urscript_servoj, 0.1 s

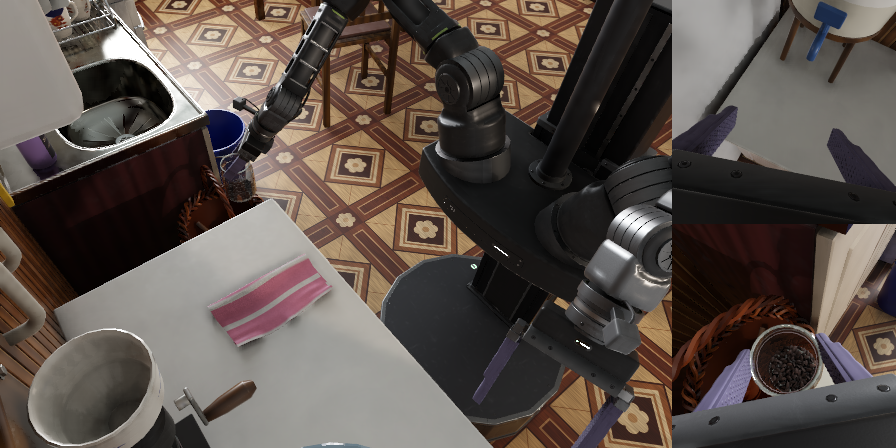R joints 93 44 52 114 49 -34 95, 437 -598 759, 42 -40 -81, -69 -72 -1, 76. L joints -26 -18 -25 135 115 -35 53, 480 310 1040, 61 15 -78, 24 -97 0, 110. Torso joints 538. Camera 785 322 1659, -38 -51 -77, -80 60 0
servoj([1.6202, 0.7695, 0.9047, 1.9892, 0.8506, -0.5877, 1.6526]) # right
rq_move(80) # right
servoj([-0.4598, -0.3143, -0.4426, 2.3641, 2.0120, -0.6092, 0.9328]) # left
rq_move(0) # left
set_torso([0.538])

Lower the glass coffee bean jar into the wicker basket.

servoj([1.6207, 0.7676, 0.9058, 1.9911, 0.8506, -0.5882, 1.6537]) # right
rq_move(103) # right
